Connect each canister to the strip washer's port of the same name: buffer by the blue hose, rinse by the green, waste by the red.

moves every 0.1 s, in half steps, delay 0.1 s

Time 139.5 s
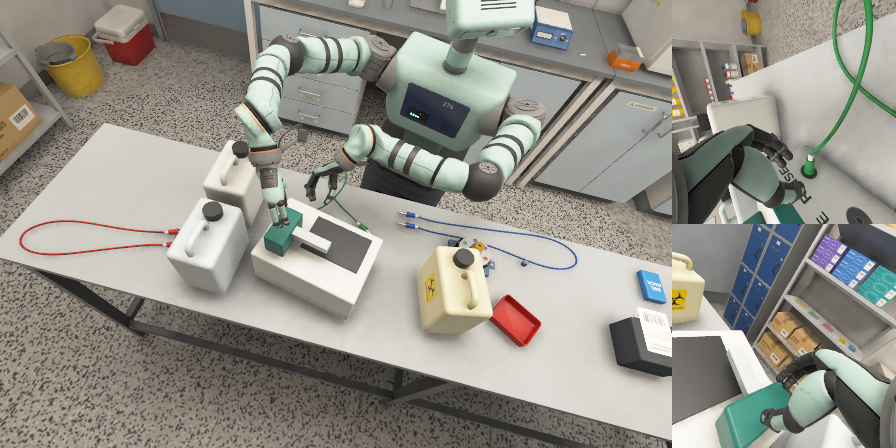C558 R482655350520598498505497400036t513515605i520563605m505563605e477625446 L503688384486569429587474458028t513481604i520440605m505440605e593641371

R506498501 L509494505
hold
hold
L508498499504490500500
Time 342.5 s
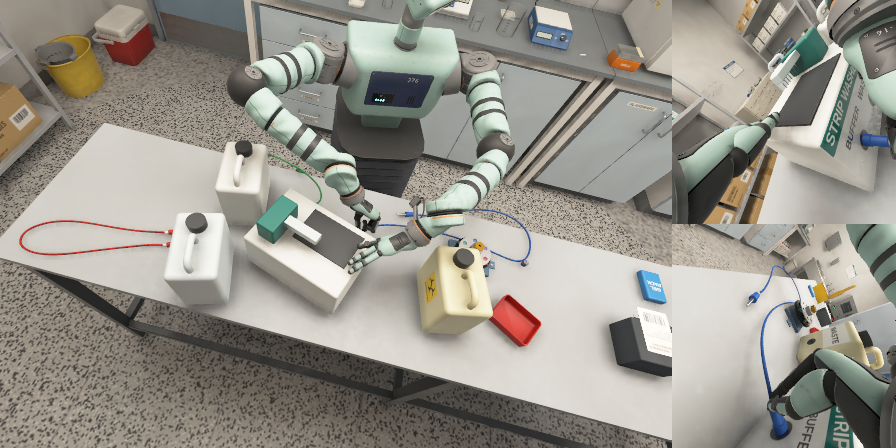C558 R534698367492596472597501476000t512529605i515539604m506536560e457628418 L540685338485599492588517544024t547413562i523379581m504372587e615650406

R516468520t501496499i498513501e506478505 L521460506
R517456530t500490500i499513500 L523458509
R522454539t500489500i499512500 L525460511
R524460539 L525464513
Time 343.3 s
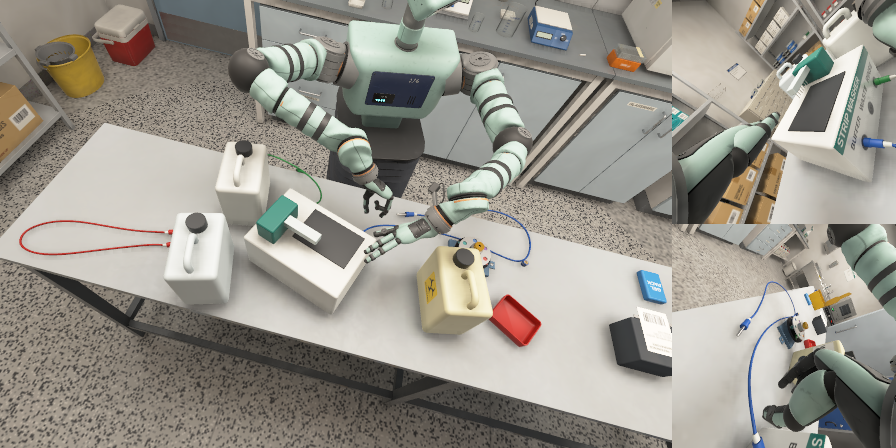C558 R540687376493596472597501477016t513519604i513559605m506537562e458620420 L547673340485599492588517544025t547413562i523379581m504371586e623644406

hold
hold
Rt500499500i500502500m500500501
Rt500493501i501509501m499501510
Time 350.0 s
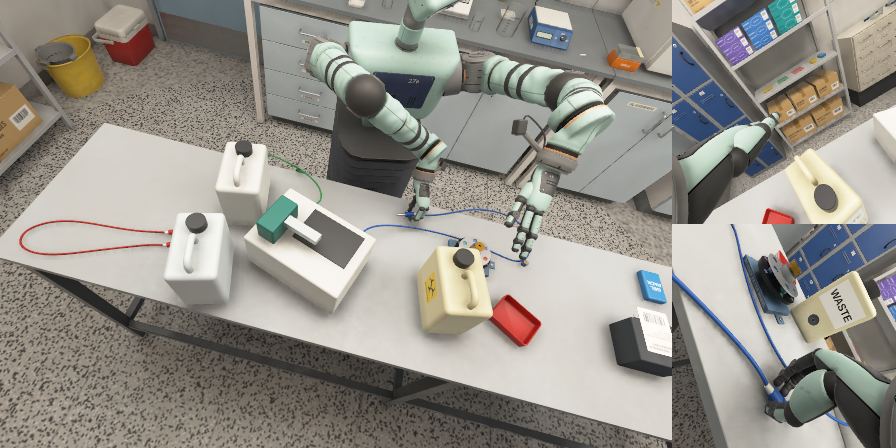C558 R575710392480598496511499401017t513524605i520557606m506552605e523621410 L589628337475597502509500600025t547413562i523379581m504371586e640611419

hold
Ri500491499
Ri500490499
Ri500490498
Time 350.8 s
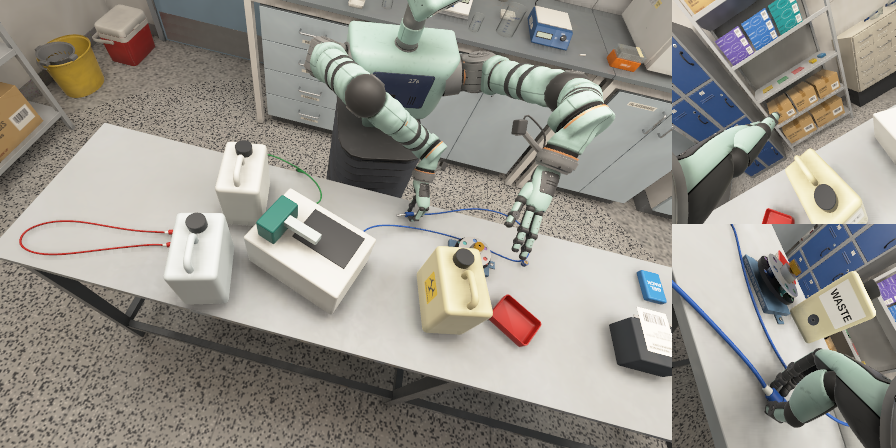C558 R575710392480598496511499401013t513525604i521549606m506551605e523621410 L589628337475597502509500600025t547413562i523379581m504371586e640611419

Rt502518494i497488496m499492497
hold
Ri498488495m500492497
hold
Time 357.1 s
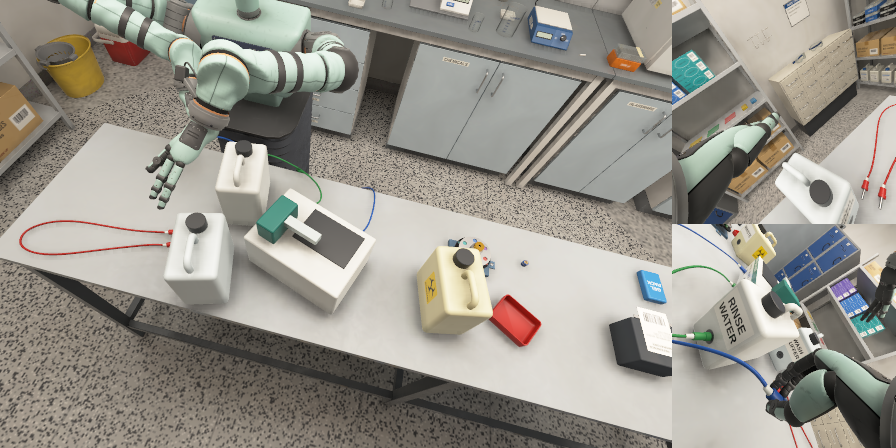C558 R417673417486597480538487409010t513526604i521548606m505550604e348602460 L436629350477597509534500594025t547413562i523379581m504371586e507611418

B509497500
hold
hold
hold
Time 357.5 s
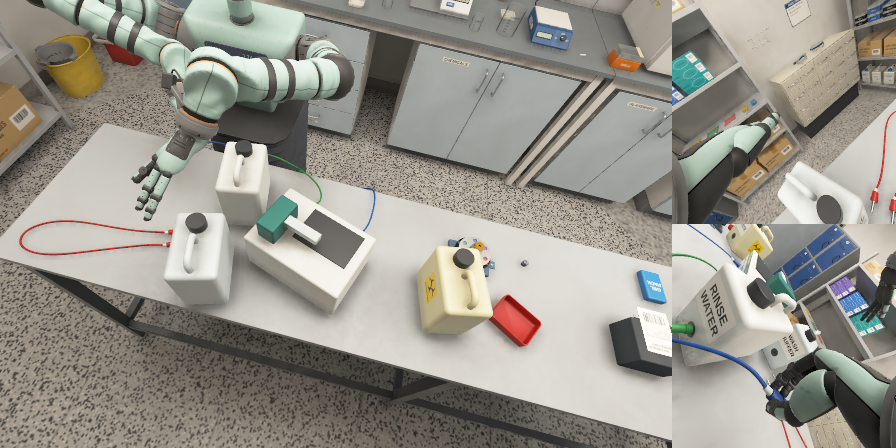C558 R415673413486597479538486409010t513526604i521548606m505550604e345601455 L434628346477597508534500594025t547413562i523379581m504371586e505611412

hold
hold
hold
hold
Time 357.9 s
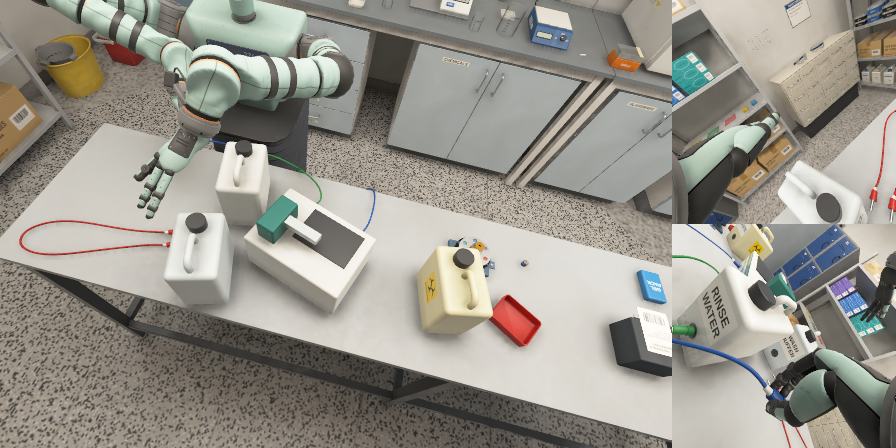C558 R415673413486597480538486409010t513526604i521548606m505550604e345602455 L434628346477597508534500594025t547413562i523379581m504371586e504612412

hold
hold
hold
hold
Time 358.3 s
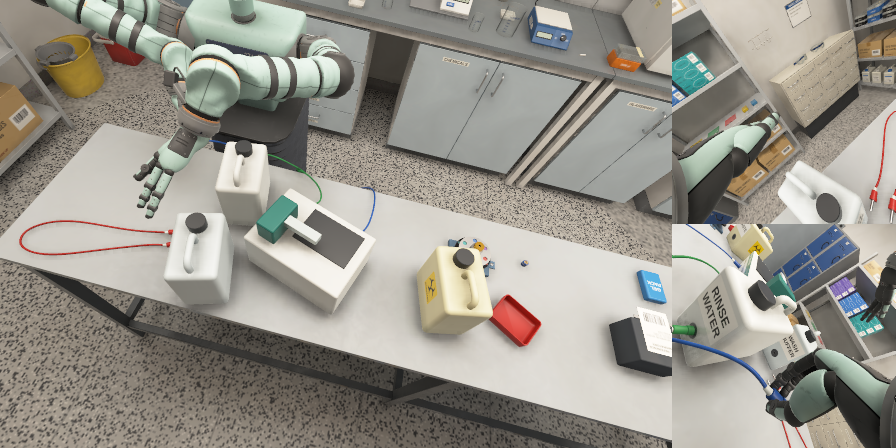C558 R415673413486597479538486409010t513526604i521548606m505550604e345602455 L435628347477597508534500594025t547413562i523379581m504371586e504611412

hold
hold
hold
hold
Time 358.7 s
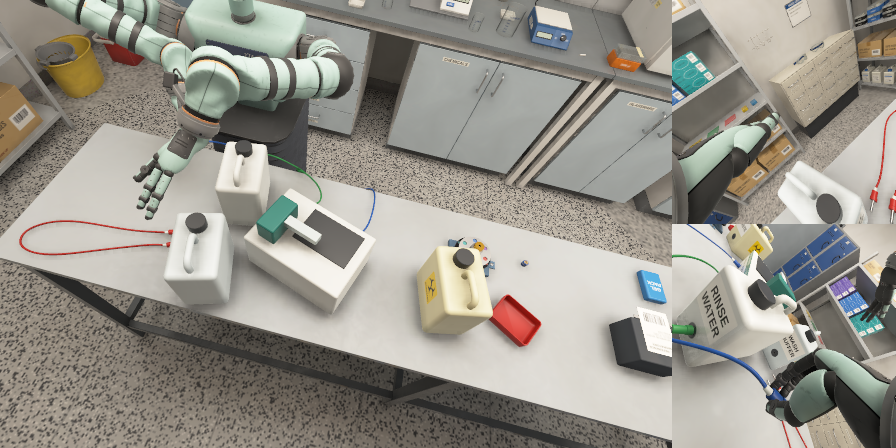C558 R415673413486597480538486409010t513526604i521548606m505550604e345602455 L434628346477597508534500594025t547413562i523379581m504371586e504611412

hold
hold
hold
hold
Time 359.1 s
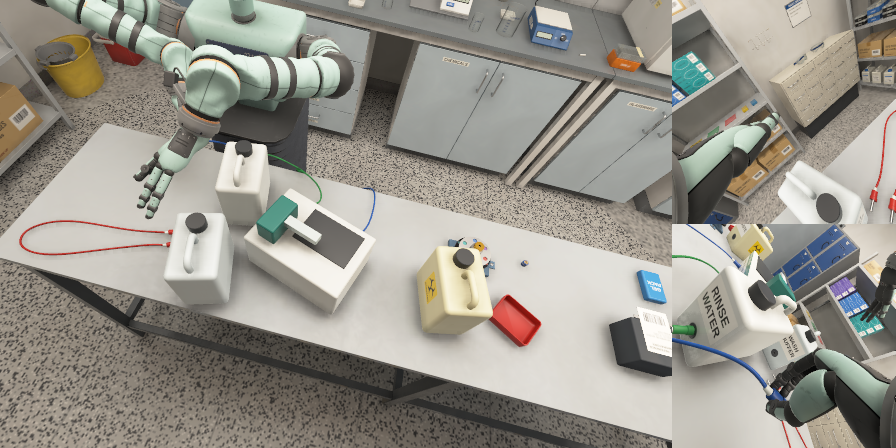C558 R415673413486597479538486409010t513526604i521548606m505550604e345602455 L434628346477597508534500594025t547413562i523379581m504371586e504611412

hold
hold
hold
hold
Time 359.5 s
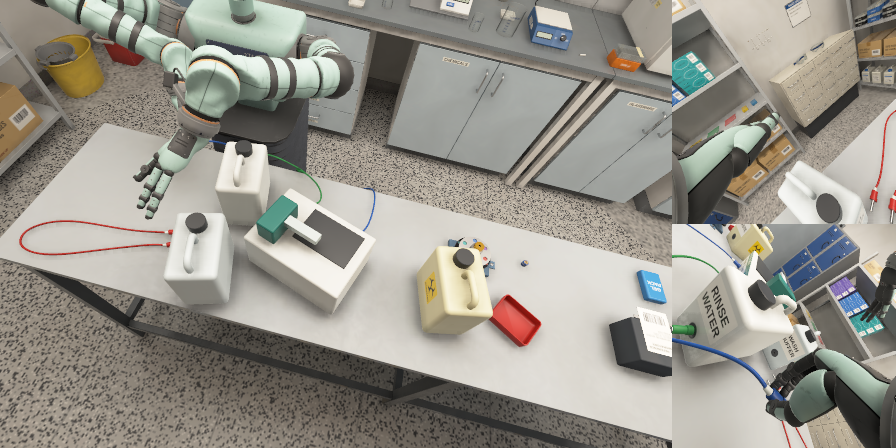C558 R415673413486597479538486409010t513526604i521548606m505550604e345602455 L434628346477597508534500594025t547413562i523379581m504371586e504611412

hold
hold
hold
hold
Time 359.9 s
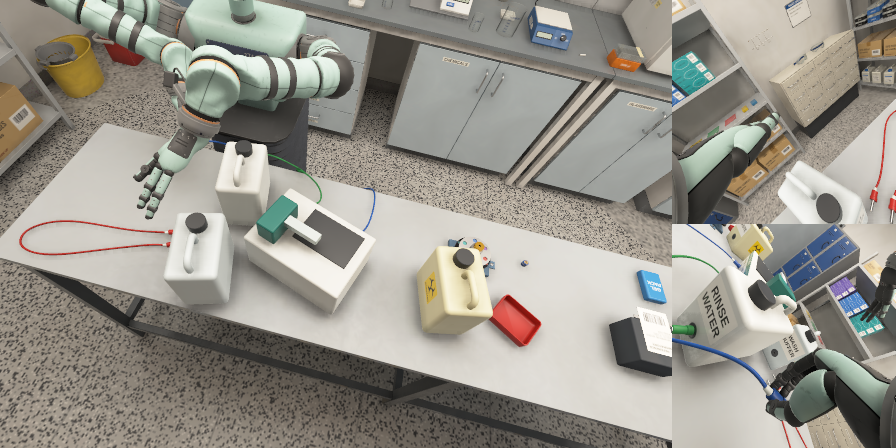C558 R415673413486597479538486409010t513526604i521548606m505550604e345602455 L434628346477597508534500594025t547413562i523379581m504371586e504611412

R500498502
R500506502e493520491 L500508502e495522491
R500522500e488544483 L500526500e496548481
R500540498502500500500e487564476 L498542498502500500500e497566475
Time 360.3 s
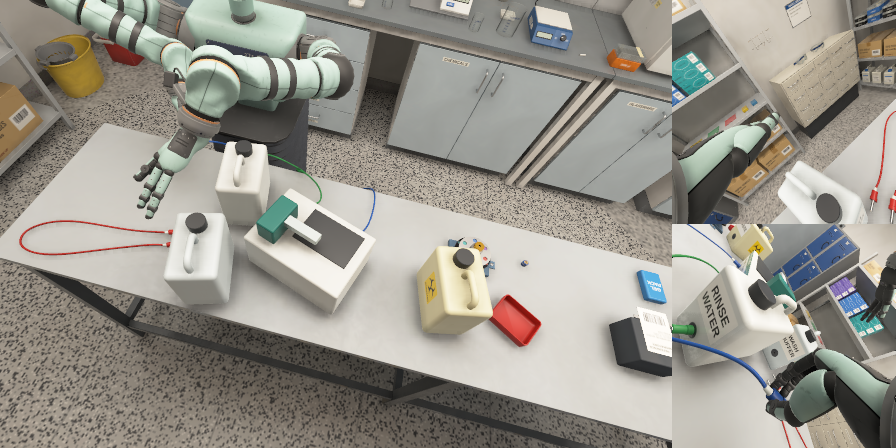C558 R415674413486597479538486409010t513526604i521548606m505550604e345603454 L434629346477597508534500594025t547413562i523379581m504371586e504613412

R500550498e487572472 L498552496e501574474
R498554500e489572473 L500556498e505574474
R500548502e491566475 L502548504e505568476
R501540506e493558477 L501540508e503562478
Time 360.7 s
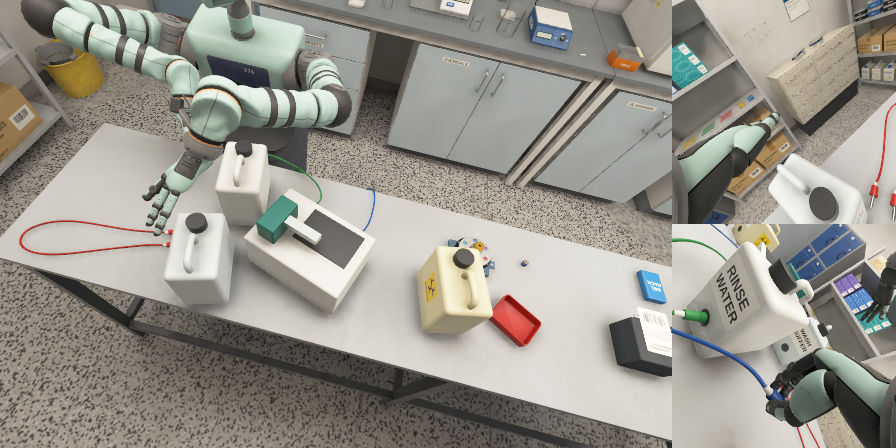C558 R415685412486597481538487408010t513526604i521548606m505550604e342618448 L434641345477597509534499594025t547413562i523379581m504371586e506629406

R501532506e494550481 L501530508e500552480
R502530504e496548483 L501526506e498550482
R502524504e496544485 L501520506e496548481
R502508504498500500500e495528493 L501506508e495532487
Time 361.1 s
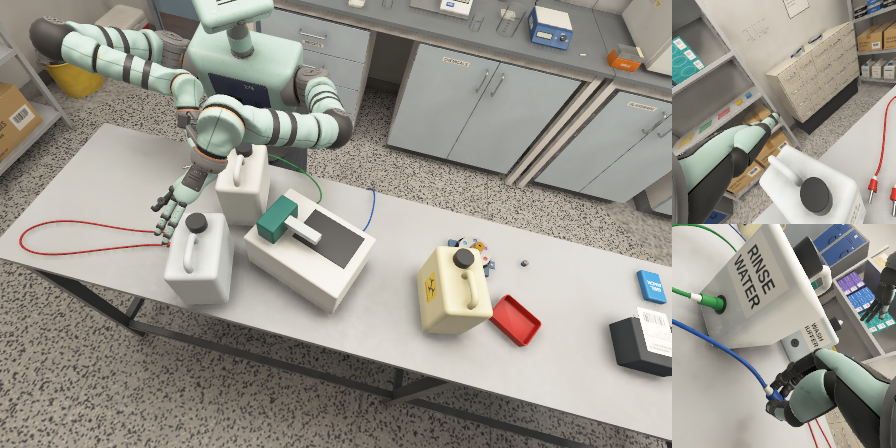C558 R415694413486597480538487409010t513526604i521548606m505550604e342630444 L434650346477597509534500594025t547413562i523379581m504371586e508641402

L501494508498500500500
hold
L501494508
R500500504
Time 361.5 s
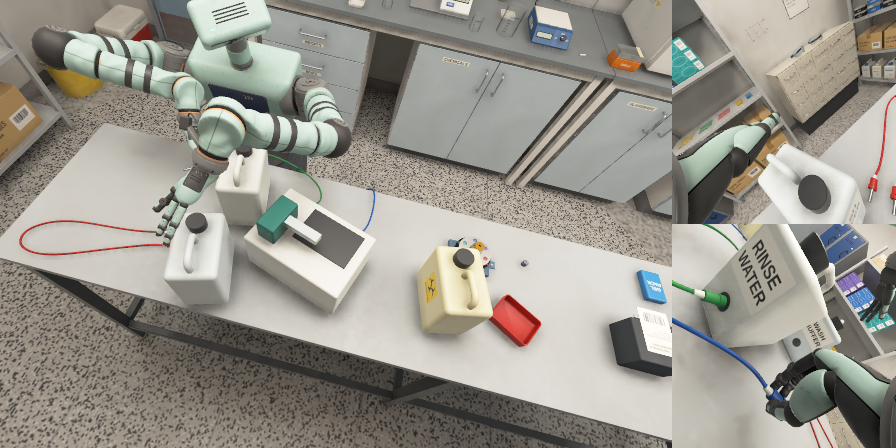C558 R415695413486597479538486409010t513526604i521548606m505550604e341632444 L434650346477597508534501594025t547413562i523379581m504371586e508644401

hold
R498500496500498498500t501513496 L498502498
R500498486498490496500
R499498474497480494500
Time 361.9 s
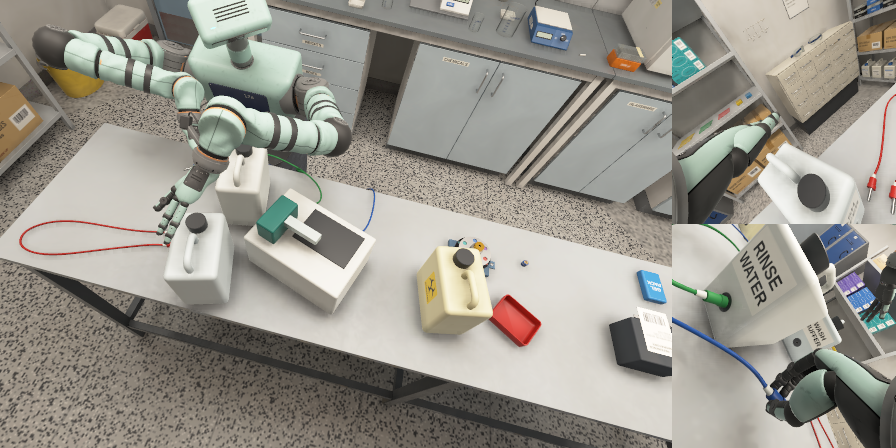C558 R415695413487597479539486409010t513526604i521548606m505550604e341633444 L434651346477597508534500594025t547413562i523379581m504371586e508644401

R498498462495472491500
R497498453493468489500t502514496i498491497
R496500449491466487500t502516495i497490496m499494498
R500500452491466487500t503518494
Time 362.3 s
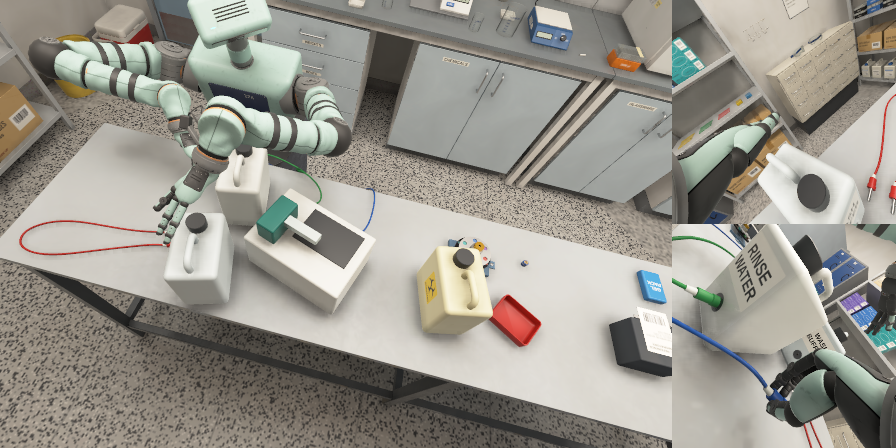C558 R415695404497597475555480419010t512526604i521547606m505550604e331643445 L434651346477597508534500594025t547413562i523379581m504371586e508644401

R505500458491466487500
R508500463491464487500i498489496m500493497
R512502467493464487500
R516504470493466487500e503514492
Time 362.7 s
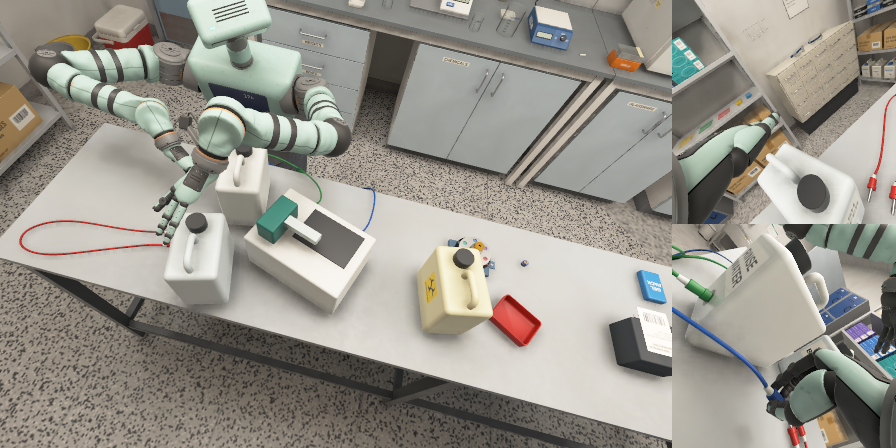C558 R417696394514595471572470437010t512526604i520548606m505550605e325653448 L434651346477597508534500594025t547413562i523379581m504371586e508644401

R517506472493466487500e510508487
R517504472491464487500e512518481
R518504468491466487500e509550475
R520502468491466489500
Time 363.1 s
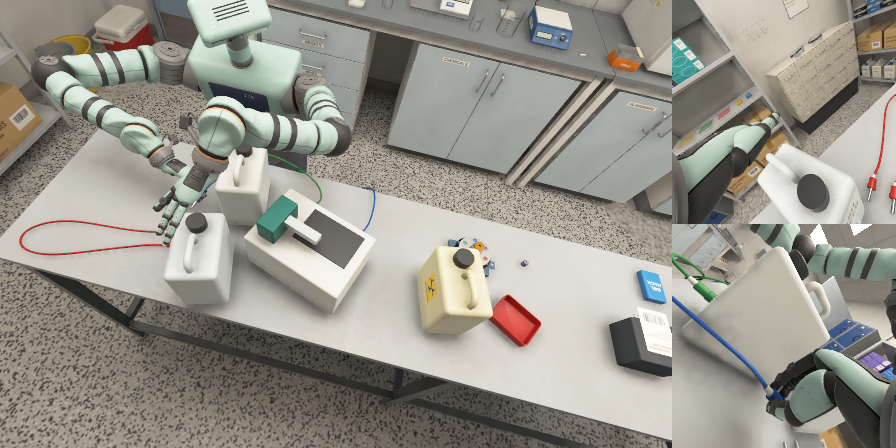C558 R421697387530591473582460460009t512526604i521547606m505550605e326656446 L434651346477597508534500594025t547413562i523379581m504371586e508644401

R521504472491466489500
R521504472493470487500
R523506474493476489500
R523506476495482493500
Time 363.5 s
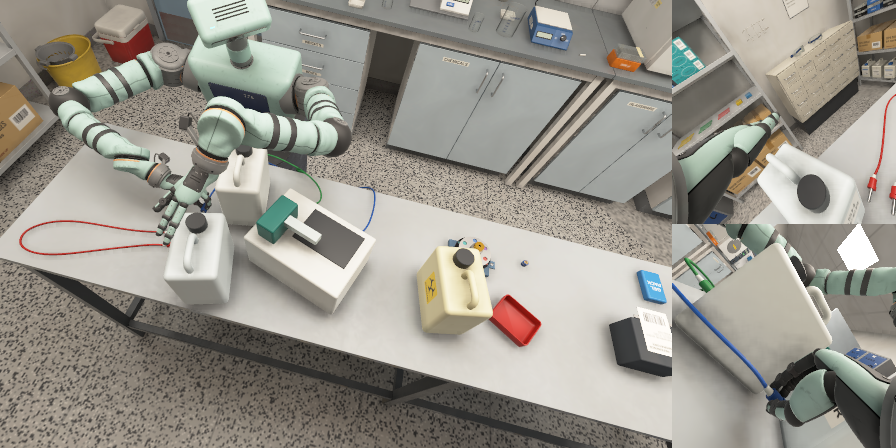C558 R425698379545586477586451483009t512526604i521547606m505549605e330674439 L434651346477597508534500594025t547413562i523379581m504371586e508644401

R521502478496488496500
R516500484498494498500
R509498491
R504498496498500500500t502515495i498491496m500495498
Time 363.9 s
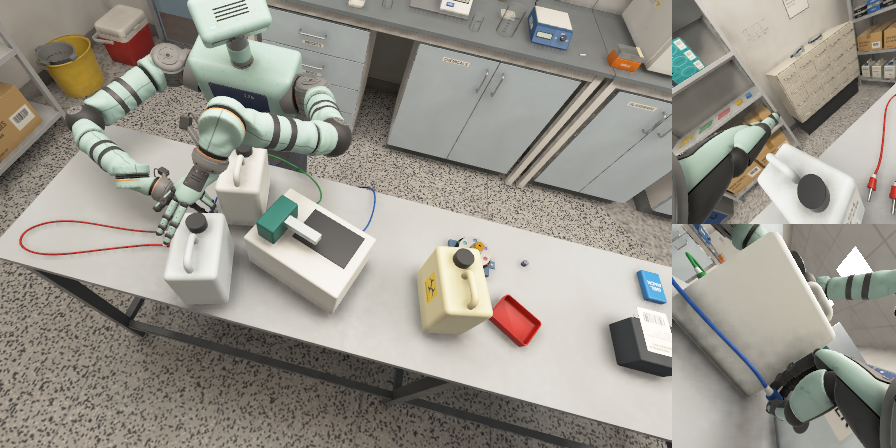C558 R430700374550584480585448493009t512526604i521547606m505549605e337682434 L434651346477597508534500594025t547413562i523379581m504371586e508644401

Rt502513496i498492497m500496498
hold
hold
R502496496
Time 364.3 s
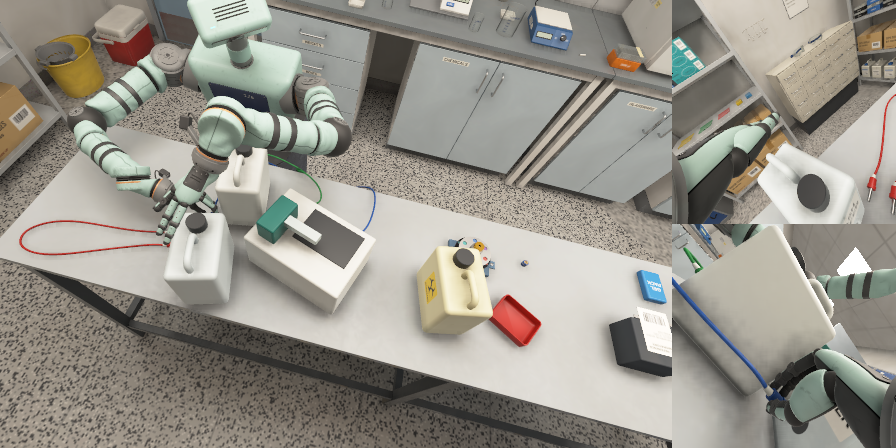C558 R430700373551584480585447493010t512526604i521547606m506550605e337682433 L434651346477597508534500594025t547413562i523379581m504371586e508644401

R507494493
R509494491498500500500
R507496491
R503498492
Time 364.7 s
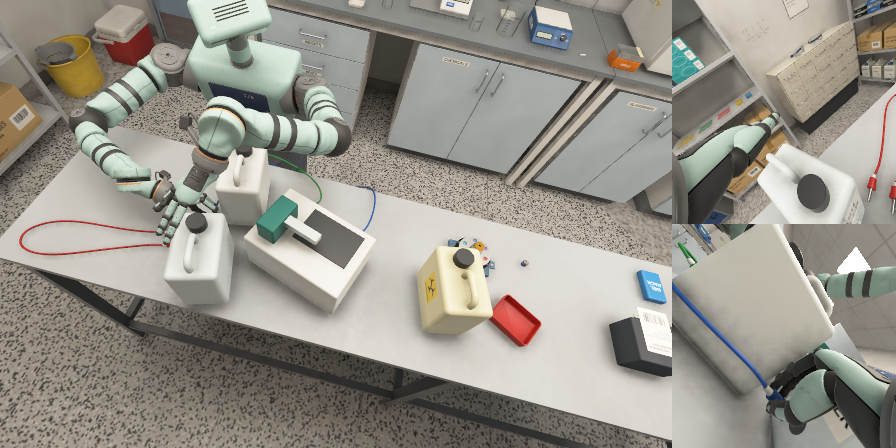C558 R431699372551584479585447493010t512526604i521547606m506550605e339682432 L434651346477597508534500594025t547413562i523379581m504371586e508644401

hold
R500496500
hold
hold
